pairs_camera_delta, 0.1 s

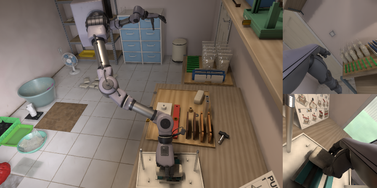R 126 343 852, 8 79 60, -8 61 -79, 41, tips 15 19 124, 23 75 125, 5 75 125, -12 43 56, -28 40 51. L 157 -602 1633, 50 65 57, -86 47 21, 96, tips 15 12 123, 26 -105 124, 5 -106 125, -16 -106 122, -40 -102 103. Base. Camera 872, -8 -79 -61

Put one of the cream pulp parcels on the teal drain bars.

R: position x=+0 y=+2 z=+0 grip=-5 thumb thumb_x=+0 thumb_y=-1 thumb_z=+0 index index_x=+0 index_y=+1 index_z=+0 middle middle_x=+0 middle_y=+1 middle_z=+0 ring ring_x=+0 ring_y=+0 ring_z=+0 little little_x=+0 little_y=+0 little_z=+0 | L: position x=+0 y=+0 z=+0 | base forward=+0 left=+0 turn_left=+0.0
